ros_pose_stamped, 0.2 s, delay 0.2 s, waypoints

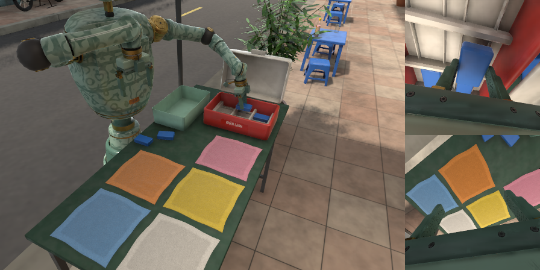R 389 -130 393, 0 0 -100, 0 100 0, 110. L 448 510 88, 20 8 -98, -31 95 1, 50. Base. Camera 1200 -645 854, -55 60 -59, 73 69 2
right_pose: {position: {x: 0.3891, y: -0.1299, z: 0.3927}, orientation: {x: 0.000, y: 1.000, z: 0.001, w: 0.000}}
right_gripper: {position: 0.1100}
left_pose: {position: {x: 0.4480, y: 0.5105, z: 0.0878}, orientation: {x: -0.157, y: 0.982, z: 0.022, w: 0.107}}
left_gripper: {position: 0.0495}
base: {forward: 0.0000, left: 0.0000, turn_left: 0.000}

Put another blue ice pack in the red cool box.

right_pose: {position: {x: 0.3915, y: -0.1271, z: 0.3924}, orientation: {x: 0.000, y: 1.000, z: 0.000, w: 0.000}}
left_pose: {position: {x: 0.4495, y: 0.5116, z: 0.0859}, orientation: {x: -0.150, y: 0.983, z: 0.019, w: 0.105}}
left_gripper: {position: 0.0426}
base: {forward: 0.0001, left: 0.0001, turn_left: -0.001}
